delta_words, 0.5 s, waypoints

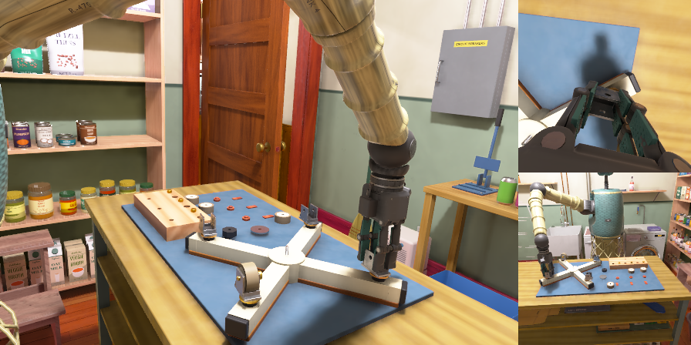R 260 348 718, 1 100 0, 38 0 -93, 35. Base. Camera 449, 1 25 97, 100 -5 0

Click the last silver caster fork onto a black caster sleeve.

R left 1 down 14 tipaway 0 close 35 B500500500
